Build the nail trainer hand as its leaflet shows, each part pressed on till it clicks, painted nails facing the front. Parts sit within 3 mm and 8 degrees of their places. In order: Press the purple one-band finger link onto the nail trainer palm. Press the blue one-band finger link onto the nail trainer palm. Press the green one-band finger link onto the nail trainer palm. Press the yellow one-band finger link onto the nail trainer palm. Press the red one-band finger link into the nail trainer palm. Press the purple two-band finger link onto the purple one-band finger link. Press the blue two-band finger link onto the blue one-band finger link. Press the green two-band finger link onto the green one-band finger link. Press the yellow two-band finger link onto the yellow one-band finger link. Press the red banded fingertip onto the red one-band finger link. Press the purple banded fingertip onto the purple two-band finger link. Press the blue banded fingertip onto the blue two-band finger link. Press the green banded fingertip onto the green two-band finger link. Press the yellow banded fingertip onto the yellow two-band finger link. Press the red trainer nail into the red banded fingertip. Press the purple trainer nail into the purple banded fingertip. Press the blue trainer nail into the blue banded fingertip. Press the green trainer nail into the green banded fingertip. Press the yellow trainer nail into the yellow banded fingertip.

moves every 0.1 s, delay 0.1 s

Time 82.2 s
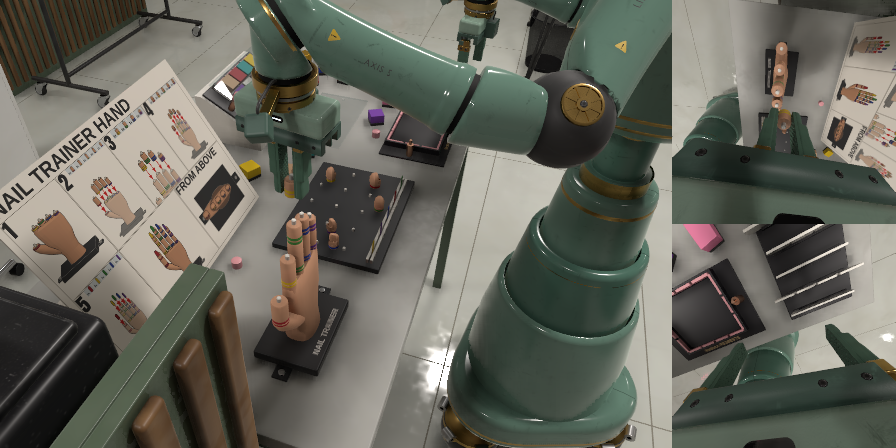C541 R580649554500600499549500587110e646605529 L488608385500600501409499542017e557570369

L499505474499492500500
L499505483499494500500
L500505490
L500503496500499500500
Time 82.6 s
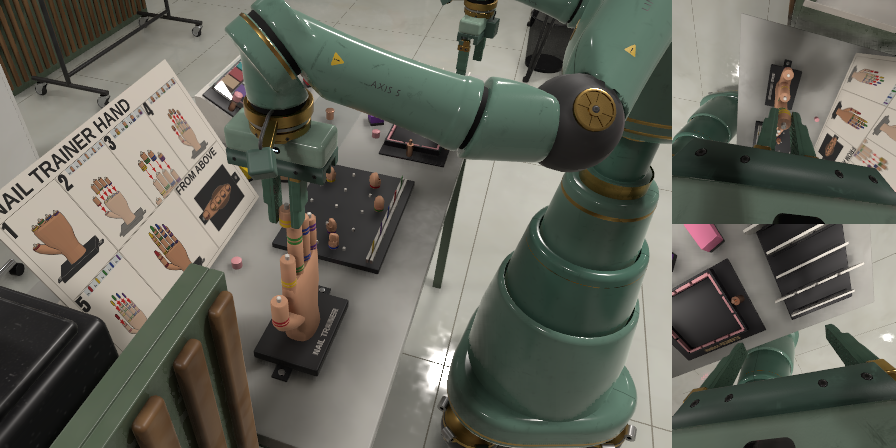C541 R580649553500600499549500587110e646605529 L487610376500600500406500534017e558570368

hold
hold
hold
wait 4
L500509500499500500500
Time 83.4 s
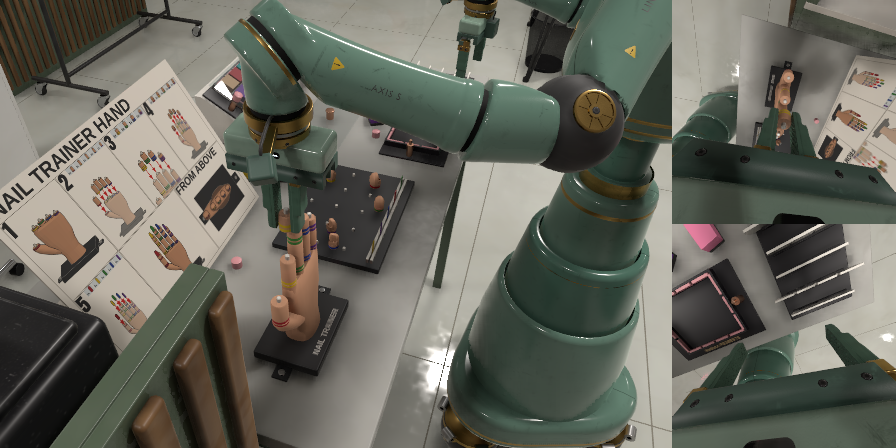C541 R580649554500600499549500587110e646605529 L487610376500600501406500533017e558571368

L499519500
L499523500
L499522500
L500517500
